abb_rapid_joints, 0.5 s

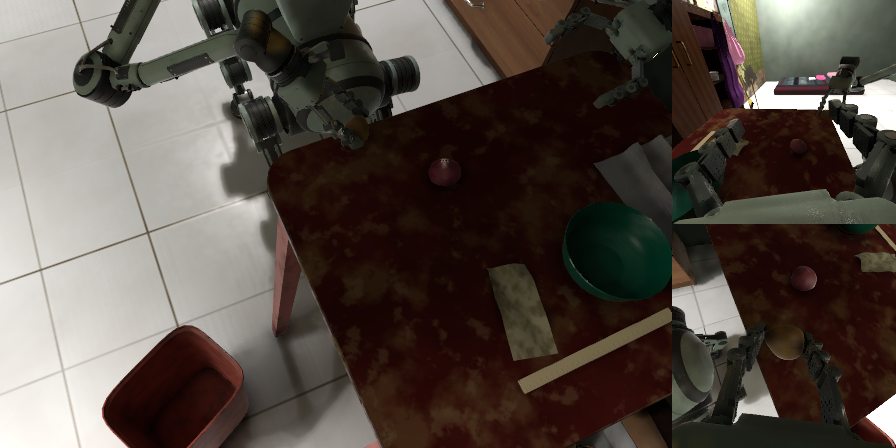R joints 30 48 -26 134 -112 78 2, 474 -86 675, 38 58 -72, 83 -55 0, 54. L joints 44 39 -9 79 -57 86 -49, 614 205 840, 13 -99 -7, -98 -14 16, 116. Torso joints 121. Camera 1017 -394 1489, -41 21 -89, 40 92 4
T_ROB_R: MoveAbsJ [30.2,48.2,-26.4,134.4,-112.2,77.7,2.3], vmax, fine, tool0;
T_ROB_R: g_MoveTo 54.2;
T_ROB_L: MoveAbsJ [44.3,39.2,-8.6,79.3,-57.2,86.0,-49.5], vmax, fine, tool0;
T_ROB_L: g_MoveTo 116.0;
Set_torso [121.1];

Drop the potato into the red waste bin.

T_ROB_R: MoveAbsJ [29.7,56.1,-15.2,127.2,-104.2,78.0,-0.2], vmax, fine, tool0;
T_ROB_R: g_MoveTo 44.5;
T_ROB_L: MoveAbsJ [44.2,39.1,-8.6,79.3,-57.2,86.0,-49.6], vmax, fine, tool0;
Set_torso [122.3];
